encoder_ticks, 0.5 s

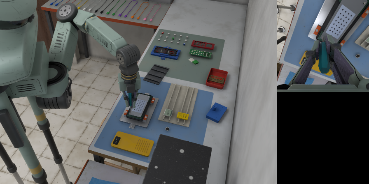R joints -80 112 72 139 63 85 -151, 515 18 103, 0 0 -100, 100 -2 0, 12. Torso joints 605. Base. Camera 399 -782 926, 14 71 -69, 98 -19 -1
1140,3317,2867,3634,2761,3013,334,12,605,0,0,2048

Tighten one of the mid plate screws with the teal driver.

1135,3312,2879,3631,2772,3012,344,0,605,0,0,2048
